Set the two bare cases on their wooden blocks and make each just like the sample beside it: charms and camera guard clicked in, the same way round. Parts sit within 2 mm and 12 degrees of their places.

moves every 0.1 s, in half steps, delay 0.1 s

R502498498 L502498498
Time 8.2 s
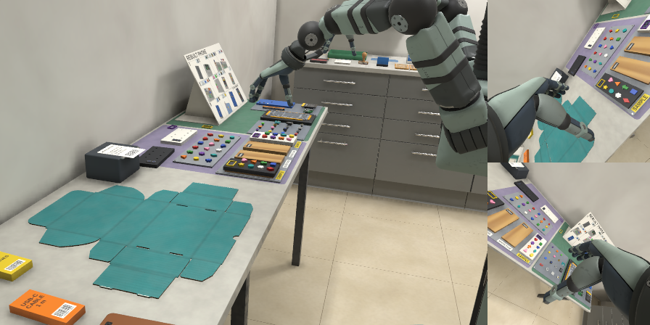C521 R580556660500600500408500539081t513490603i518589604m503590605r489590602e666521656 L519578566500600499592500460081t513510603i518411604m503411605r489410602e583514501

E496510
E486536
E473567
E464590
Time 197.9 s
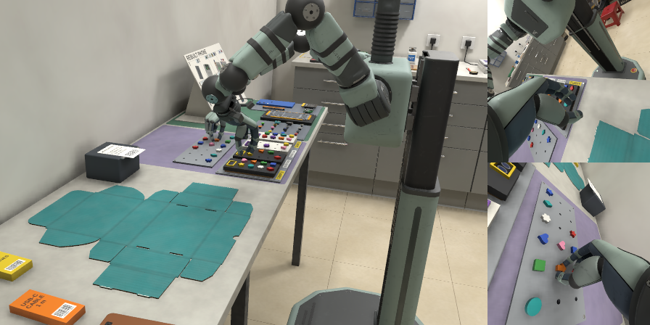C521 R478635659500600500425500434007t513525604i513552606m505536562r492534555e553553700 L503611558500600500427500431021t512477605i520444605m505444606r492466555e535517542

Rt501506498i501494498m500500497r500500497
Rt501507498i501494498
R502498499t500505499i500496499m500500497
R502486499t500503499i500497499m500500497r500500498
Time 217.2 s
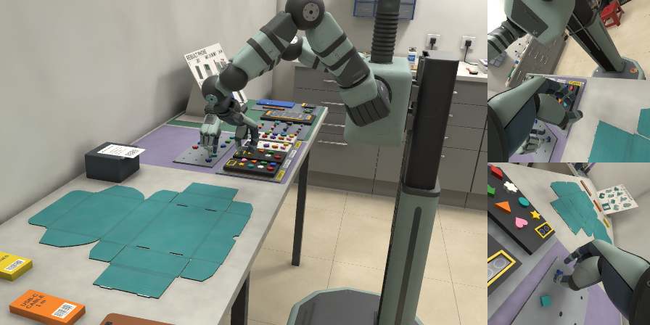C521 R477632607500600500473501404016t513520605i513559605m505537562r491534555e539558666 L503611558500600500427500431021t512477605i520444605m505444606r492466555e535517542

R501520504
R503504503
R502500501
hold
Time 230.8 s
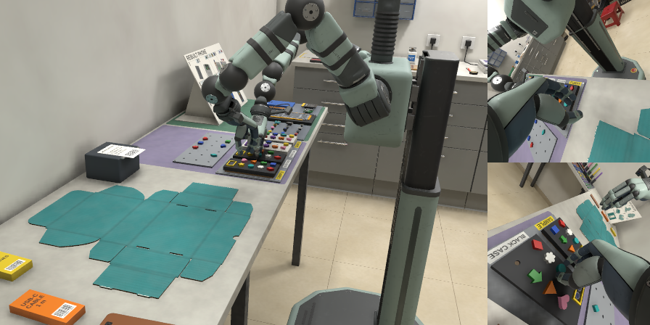C521 R515631612500600500473500404007t513525604i513552605m506537557r492535550e549544687 L503611558500600500427500431021t512477605i520444605m505444606r492466555e535517542

hold
R502500499t500502500i500498500
Rt499500500i500499500
R502500501t500499500i500501500
hold
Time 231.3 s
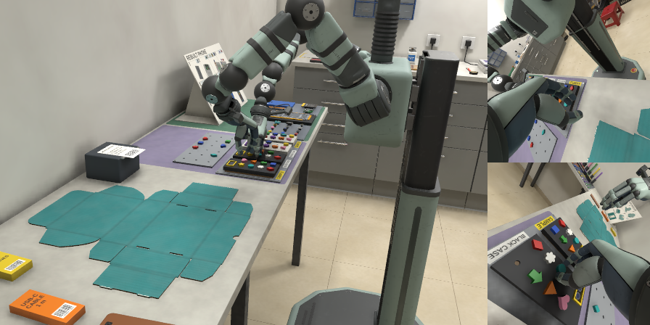C521 R515631612500600500473500404008t513524604i513552605m506537557r492535550e549544687 L503611558500600500427500431021t512477605i520444605m505444606r492466555e535517542

Rt500499500i500502500
R502498501t500499500i500502500
Rt500497500i500503500
R501496502i500504500m500500502r500500502
R492482502501496502500r500499503
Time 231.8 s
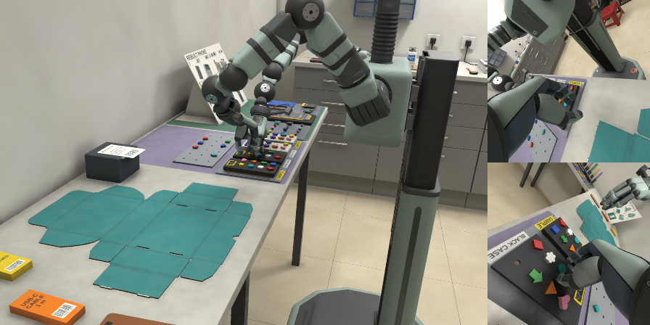C521 R515631612500600500473500404011t512522604i513554605m506537557r492535550e549544687 L503611558500600500427500431021t512477605i520444605m505444606r492466555e535517542

R481468505501490502500i499503500r500499504
R458478512500478500500m499500502
R436494516500468500500i500501500r500500502
R424504519500464500500m500500502
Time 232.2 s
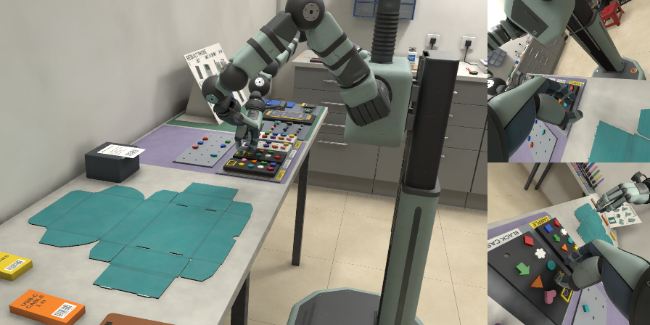C521 R509627613500600500482500402015t512520604i512558605m506537559r492534554e549543686 L503611558500600500427500431021t512477605i520444605m505444606r492466555e535517542

R422504518500464500500
R424504517500464500500m500500502
R428504518501466502500
R436508518501470502500
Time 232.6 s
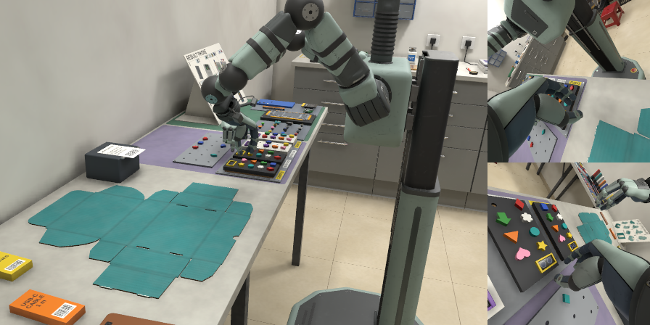C521 R492628616500600500509500400015t512520604i513559605m505537561r492534555e542550675 L503611558500600500427500431021t512477605i520444605m505444606r492466555e535517542

R444514516500474500500
R460520511500480500500
R483530507501490502500
R497530505
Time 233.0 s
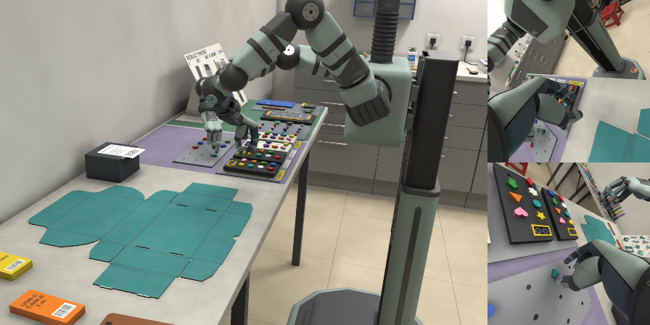C521 R479632619501600500530500405015t512520604i513559605m505537562r492534555e537567661 L503611558500600500427500431021t512477605i520444605m505444606r492466555e535517542

R503514503501500502500
hold
hold
hold
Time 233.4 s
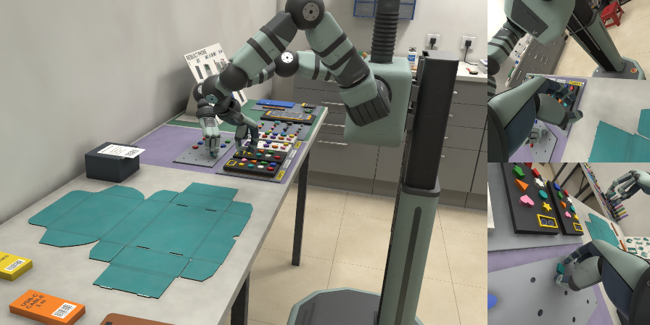C521 R478635620500600500531500405015t512520604i513559605m505537562r492534555e537568660 L503611558500600500427500431021t512477605i520444605m505444606r492466555e535517542

hold
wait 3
R505496503
hold
R505498503
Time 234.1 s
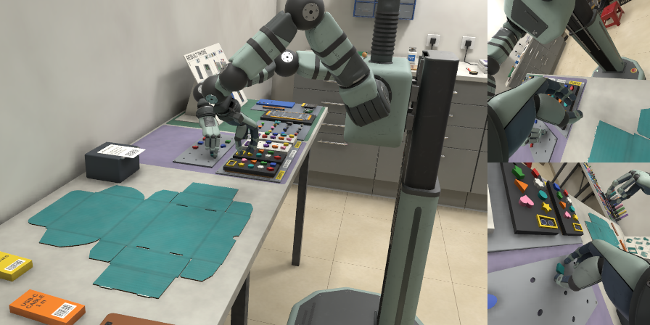C521 R478635620500600500531501405015t512520604i513559605m505537562r492534555e537568660 L503611558500600500427500431021t512477605i520444605m505444606r492466555e535517542

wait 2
R505502503t500501500
R505504503t500504500i500496500
Ri500492500
Rt500504500i500495500
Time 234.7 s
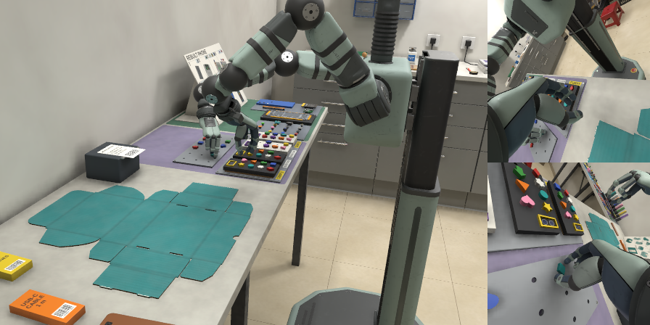C521 R479635620500600500531500405014t512521604i513559605m505537562r492534555e537568661 L503611558500600500427500431021t512477605i520444605m505444606r492466555e535517542

Rt500503500i500494500
Rt500503500i500495500
Rt500503500
Rt500504500
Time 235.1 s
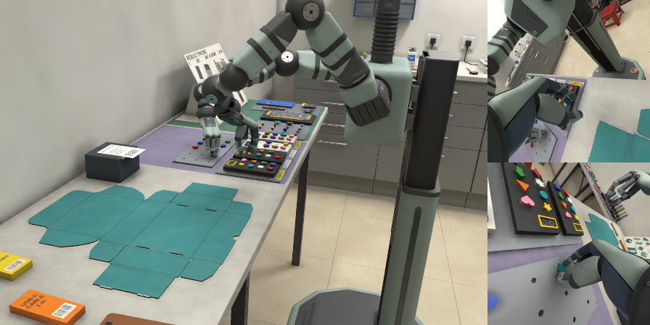C521 R479635620500600500531500405006t513526604i513552606m505537562r492534555e537568661 L503611558500600500427500431021t512477605i520444605m505444606r492466555e535517542

Rt500503499i501494498
Rt501506498i502491497m500500497r500500498
R503500503
R505488503t501507498i501493498r500500497
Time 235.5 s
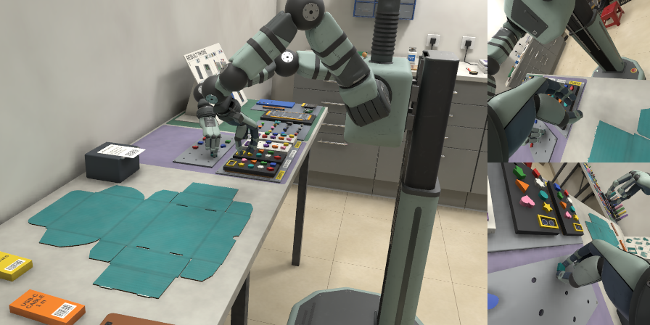C521 R479635620500600500531500405004t513527604i513550605m505537562r492534555e537568661 L503611558500600500427500431021t512477605i520444605m505444606r492466555e535517542

R509472504m500500497
R529460513r500500498
R554460522m500500497r500500498
R578474532
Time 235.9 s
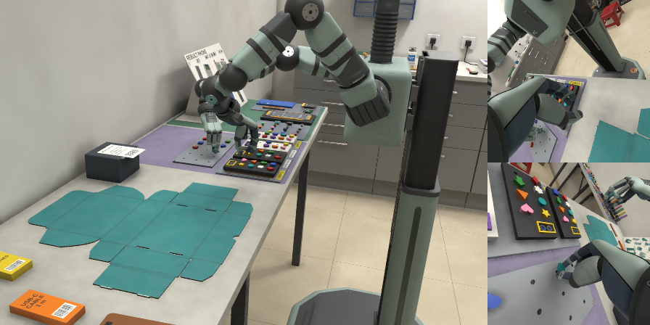C521 R482629622500600501531501405004t513527604i513549605m505537557r492534552e539556668 L503611558500600500427500431021t512477605i520444605m505444606r492466555e535517542

R594488540m500500498r500500498e536438577
R603496542
R603498540499498498500
R603498542m500500499r500501499
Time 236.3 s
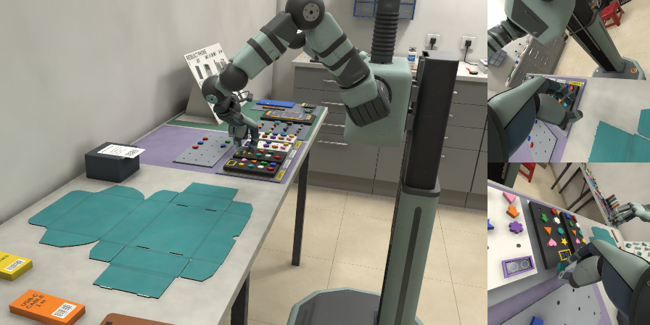C521 R500627629499600500530501405004t513527604i513549605m505537556r492534550e546546681 L503611558500600500427500431021t512477605i520444605m505444606r492466555e535517542

R601498540500498500500
R601498540
R596500540499498498500
R571508530
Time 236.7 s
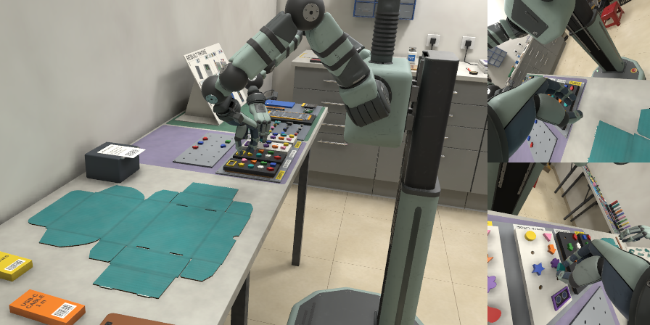C521 R521627638499600500531501405004t513527604i513549605m505537555r492535549e558536694 L503611558500600500427500431021t512477605i520444605m505444606r492466555e535518542

R545516519
R521512507e501508512
hold
R502500499
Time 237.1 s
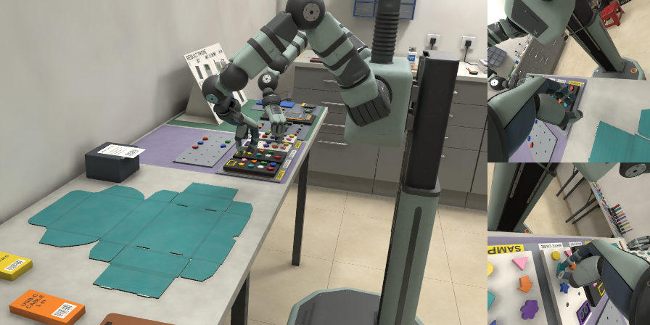C521 R532629643500600500532500405004t513527604i513549605m505537555r492535549e563535699 L503611558500600500427500431021t512477605i520444605m505444606r492466555e535517542

hold
hold
hold
hold
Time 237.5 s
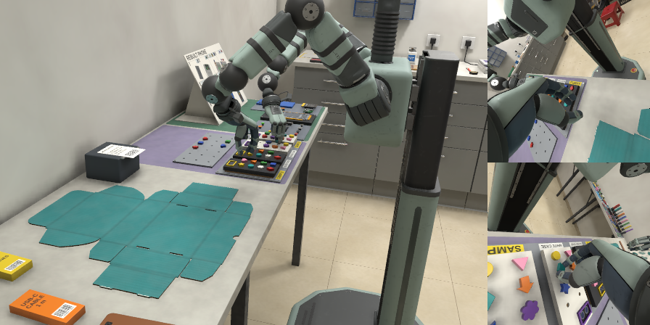C521 R532630643500600500532500405004t513527604i513549605m505537555r492535549e563535700 L503611558500600500427500431021t512477605i520444605m505444606r492466555e535517542

R498500501
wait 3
R502500499
hold
R500500500
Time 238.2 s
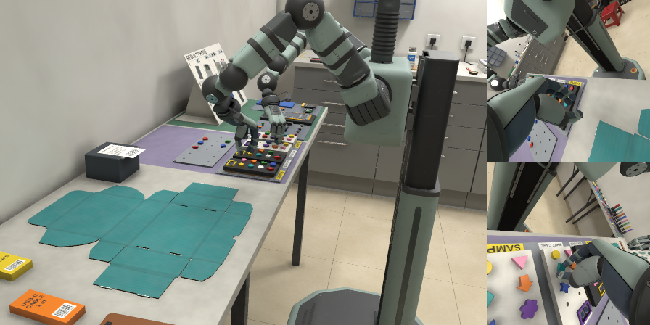C521 R532630643500600500532500405004t513527604i513549605m505537555r492535549e563535699 L503611558500600500427500431021t512477605i520444605m505444606r492466555e535517542

R500502500
R502504499
hold
R502502499
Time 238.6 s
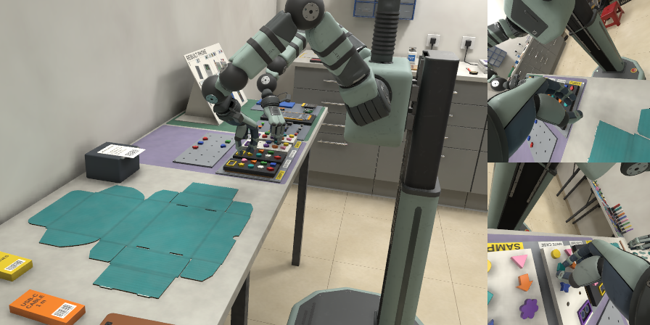C521 R531630643500600500532500405004t513527604i513549605m505537555r492535549e562536699 L503611558500600500427500431021t512477605i520444605m505444606r492466555e535517542

R502502499
hold
hold
hold
R502500501t500504499i500497499
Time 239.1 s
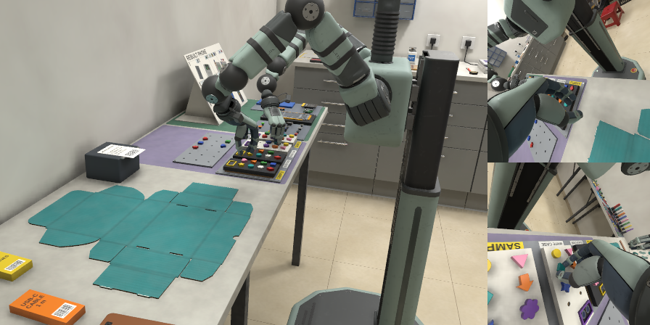C521 R531631643500600500532500405004t513527604i513549605m505537555r492535549e562536699 L503611558500600500427500431021t512477605i520444605m505444606r492466555e535517542

R502502501t500501500i500500501
Rt500499500i500501500
R502500499t500499500
Rt500499500i500501499
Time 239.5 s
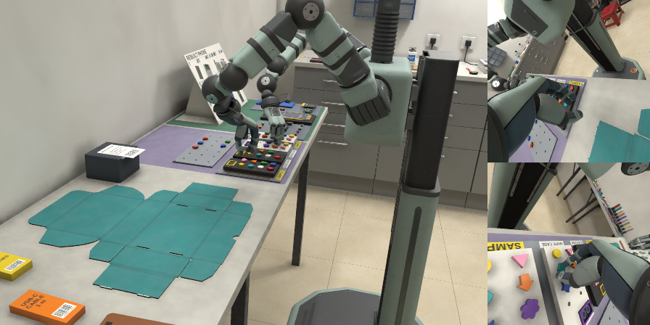C521 R531631643500600500532500405006t513526604i513550606m505537555r492535549e562536699 L503611558500600500427500431021t512477605i520444605m505444606r492466555e535517542

Rt500499500i500502500
Rt500495500i499506500
R502496501t500494500i499508500m500500502r500499503
R493482504500504500500t500496500i499508500r500499505
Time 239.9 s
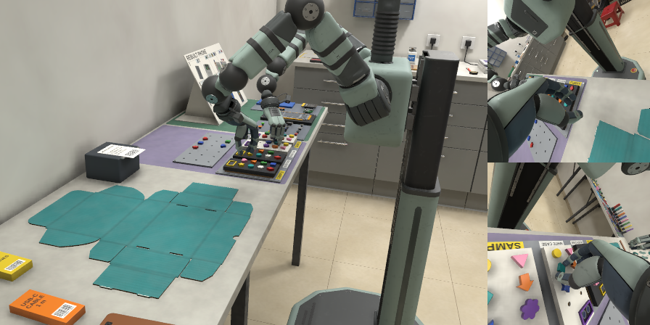C521 R531631643500600500532500405010t513523604i513553605m505537555r492535549e562536699 L503611558500600500427500431021t512477605i520444605m505444606r492466555e535517542

R477470508500510500500t500499500i500503500m500498504
R449478516500522500500m500499504r500500504
R422494526500532500500i500499500m500500502
R409502530500536500500m500500502
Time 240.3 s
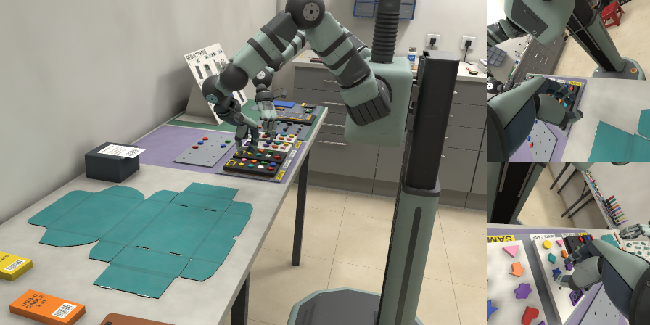C521 R523627645500600500520500402014t513521604i513559605m505536559r492534554e563536700 L503611558500600500427500431021t512477605i520444605m505444606r492466555e535517542

R407504530500538500500m500500502
R409504530501538502500m500500502
R412504529501536502500m500500502
R416510528500536500500
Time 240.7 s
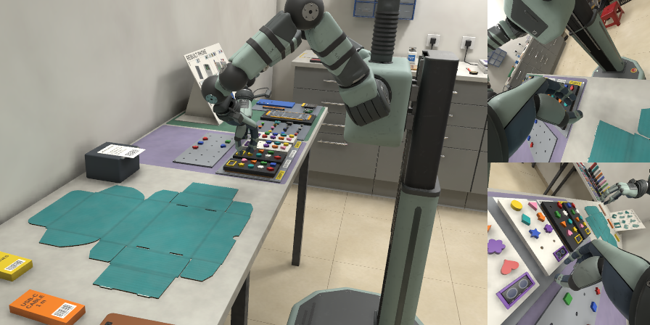C521 R502628652500600500492500400014t513521604i513558605m505536561r492534555e559542700 L503611558500600500427500431021t512477605i520444605m505444606r492466555e535517542

R426518525500532500500m500501501
R455530517501520502500
R485536506
R501524502
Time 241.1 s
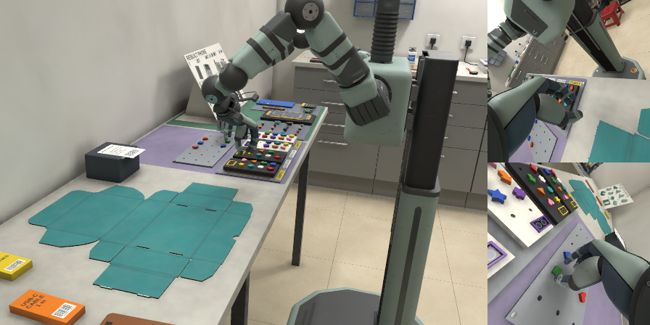C521 R488634656500600500473500404014t513521604i513558605m505537562r492534555e552550698 L503611558500600500427500431021t512477605i520444605m505444606r492466555e535517542

hold
hold
hold
hold
R502502499t500503500i500497500
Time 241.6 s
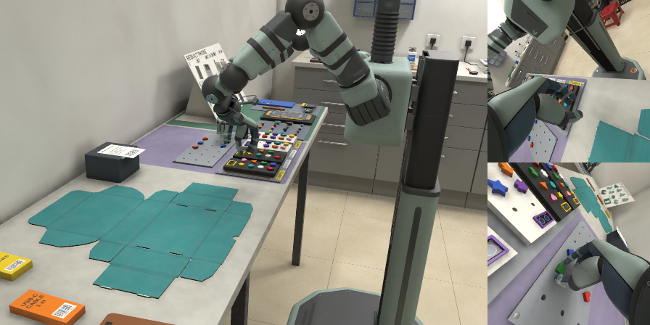C521 R488635656500600500473500404014t513521604i513558605m505537562r492534555e552551698 L503611558500600500427500431021t512477605i520444605m505444606r492466555e535517542

R502504499t500504500i500495500
Rt500504500i500495500
Rt500504500i500495500
Rt500500499i500498500
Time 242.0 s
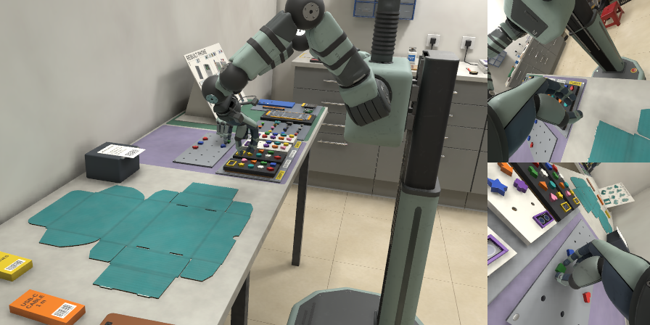C521 R488635656500600500473500404009t513524604i513555606m505537562r492534555e552551698 L503611558500600500427500431021t512477605i520444605m505444606r492466555e535517542

Rt500504499i501495499m500500499r500500499
Rt500506499i501494498m500500497r500500497
Rt500507499i501493498
Rm500500497
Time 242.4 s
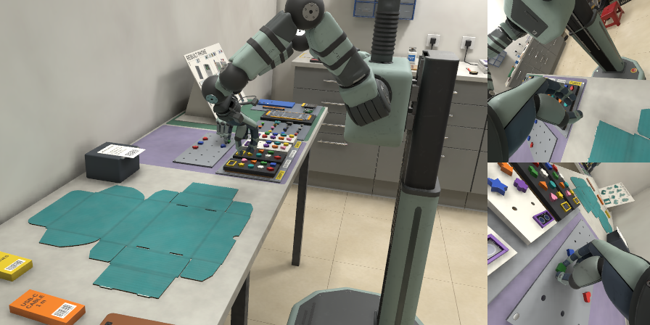C521 R488635656500600500473500404006t513526604i513551605m506537560r492534553e552551698 L503611558500600500427500431021t512477605i520444605m505444606r492466555e535517542

Rm500500497r500500498
R504500501r500500498
R504488501t501506498m500500497r500500498e504502505
R506474498
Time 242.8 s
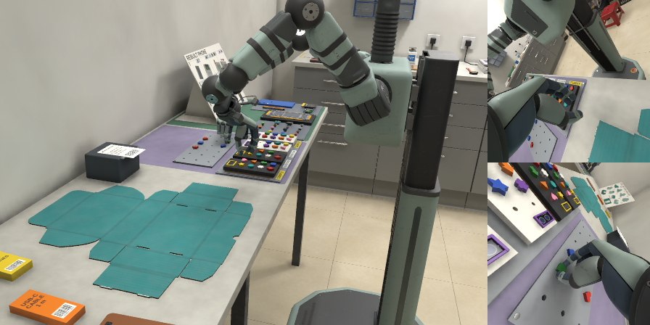C521 R488635656500600500473500404006t512526604i513551605m506537557r492534551e552551698 L503611558500600500427500431021t512477605i520444605m505444606r492466555e535517542

R521462492i501494498m500500498r500501498
R542458488500502500500
R569470479
R588488471500502500500
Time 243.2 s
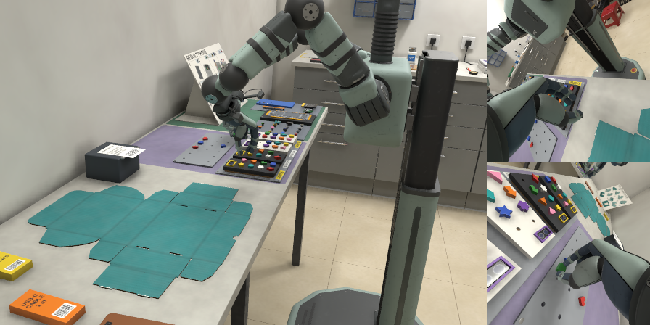C521 R495628654500600500472500404005t513526604i513551605m506537555r492535549e557546700 L503611558500600500427500431021t512477605i520444605m505444606r492466555e535517542

R592496472
R584500474498502501500
R565508480
R540512487499502498500e508508512
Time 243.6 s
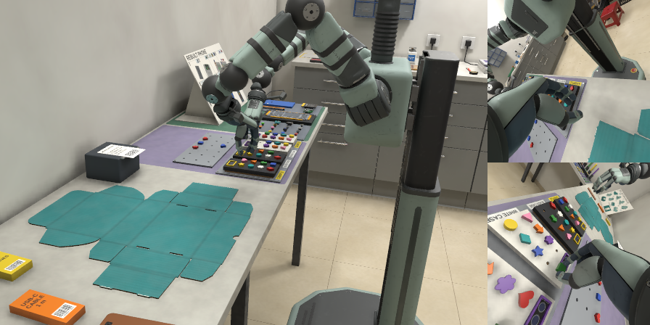C521 R513628648499600500471500404005t513526604i513551605m506537555r492535549e566540706 L503611558500600500427500431021t512477605i520444605m505444606r492466555e535517542

R519510495
hold
R502500499
hold
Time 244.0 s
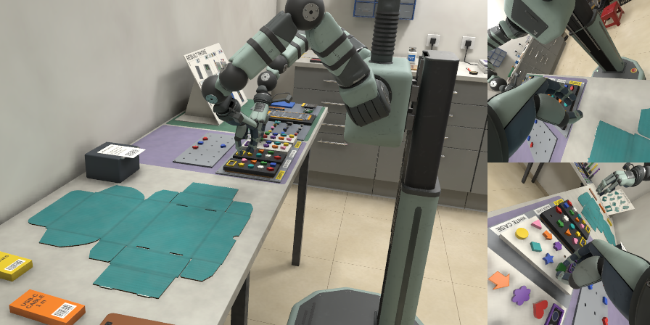C521 R517629647500600500470500405005t513526604i513551605m506537555r492535549e567541708 L503611558500600500427500431021t512477605i520444605m505444606r492466555e535517542

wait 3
R501502502
hold
R502502501
R504502499
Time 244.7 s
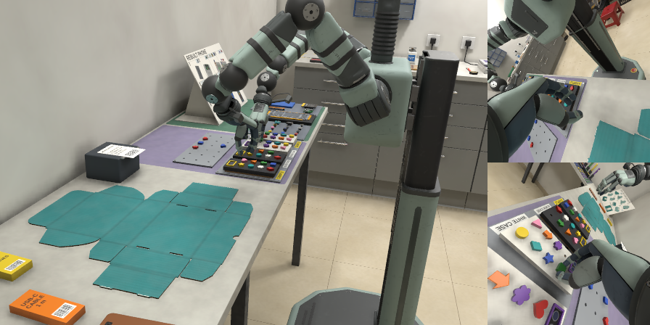C521 R517630647500600500470500405005t513526604i513551605m506537555r492535549e567541708 L503611558500600500427500431021t512477605i520444605m505444606r492466555e535517542

R502502499
R502502499
R502502499
hold
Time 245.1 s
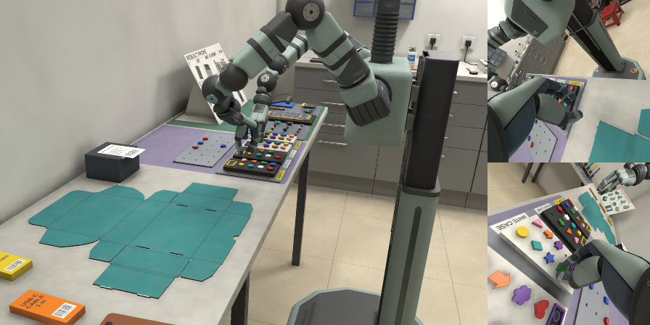C521 R517631647500600500470500405005t513526604i513551605m506537555r492535549e567541708 L503611558500600500427500431021t512477605i520444605m505444606r492466555e535517542

hold
hold
R502500501t500503499i500497499
R502502501t499500500i500499500
R502500499t500499500i500501500
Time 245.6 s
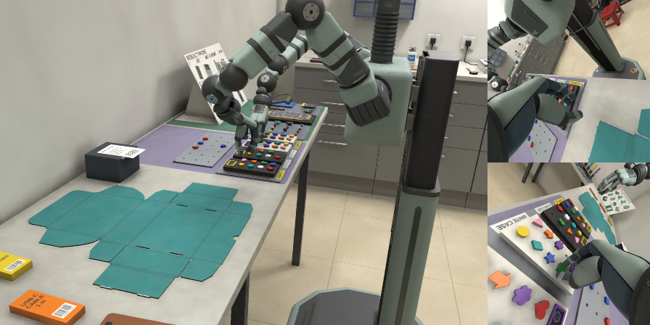C521 R517631647500600500470500405006t513526604i513551605m506537555r492535549e566542708 L503611558500600500427500431021t512477605i520444605m505444606r492466555e535517542

hold
Rt500499500i500501500
Rt500499500i500502500
Rt500497500i500503500
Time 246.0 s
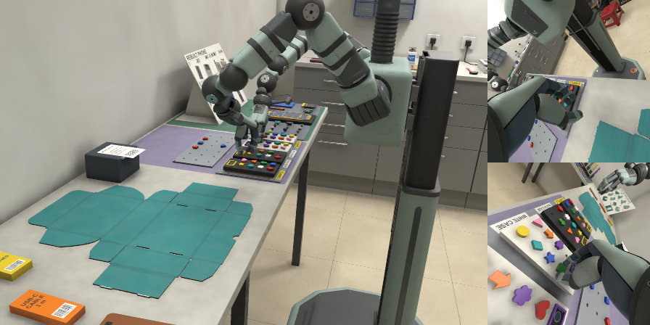C521 R517631647500600500470500405008t512524604i513552605m506537555r492535549e566542708 L503611558500600500427500431021t512477605i520444605m505444606r492466555e535517542

R501496502i500503500
R493482504501504502500i500503500m500500504r500499503
R479470506501510502500t500498500i499503500m500500505r500499505
R452478513500522500500m500500505
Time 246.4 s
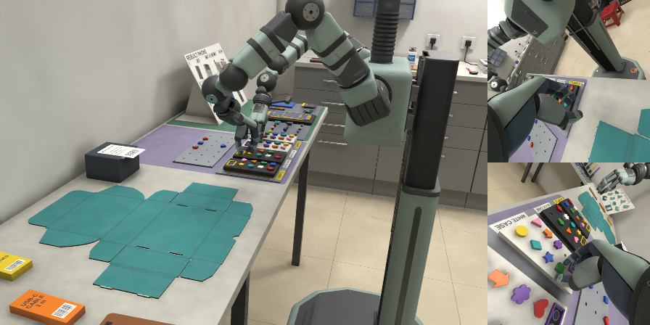C521 R516630647500600500469500405012t512522604i513556605m506537555r492535549e567541708 L503611558500600500427500431021t512477605i520444605m505444606r492466555e535517542

R427494522500532500500m500500504r500500504
R418502525500536500500
R416502526500538500500
R418502525500536500500
